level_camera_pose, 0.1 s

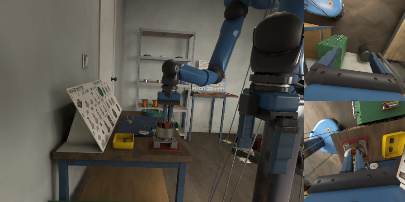R 79 215 810, 0 100 0, -100 0 -5, 12. L 219 150 355, 0 100 0, 7 0 -100, 94. Base. Camera 350, 1 16 99, 100 -6 0
R520554452500600500400500495012 L555537339500600500507500400094 B500500500

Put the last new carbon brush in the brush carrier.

R520554452500600500400500495024
